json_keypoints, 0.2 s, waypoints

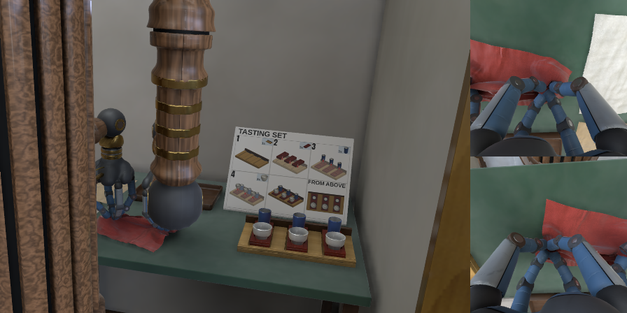R 473 -10 43, 0 0 -100, 61 79 0, 6, tips 0 -15 173, 10 -3 172, -1 11 172, -10 1 171. L 463 163 47, 0 0 -100, -79 61 0, 13, tips 0 15 176, 19 -1 174, 1 -17 172, 0 -3 177. Base. Camera -587 -576 617, 91 31 -28, 34 -94 6
{"right": {"points": [472.6, -9.8, 163.3, 464.9, -20.5, 43.3, 481.0, 0.2, 43.3], "thumb": [0.0, -14.8, 173.0], "index": [10.4, -3.2, 172.2], "middle": [-1.1, 11.0, 171.8], "ring": [-10.0, 1.1, 171.4]}, "left": {"points": [462.8, 162.6, 167.5, 450.0, 172.8, 47.5, 476.3, 152.6, 47.5], "thumb": [0.0, 15.5, 175.8], "index": [18.7, -1.0, 174.0], "middle": [1.1, -17.3, 172.4], "ring": [0.3, -2.6, 176.7]}, "base": [0.0, 0.0, 0.000]}

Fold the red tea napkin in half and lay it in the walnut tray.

{"right": {"points": [472.3, -10.4, 164.4, 467.2, -18.4, 44.3, 479.5, -2.6, 44.4], "thumb": [0.0, -0.2, 163.7], "index": [-12.2, 0.0, 155.3], "middle": [-0.4, -12.0, 155.2], "ring": [13.0, 0.0, 155.0]}, "left": {"points": [462.4, 162.6, 168.5, 454.9, 168.9, 48.5, 470.8, 156.7, 48.5], "thumb": [0.0, -5.4, 161.2], "index": [-11.5, -0.1, 154.7], "middle": [0.3, 5.9, 156.7], "ring": [34.7, 0.3, 147.2]}}
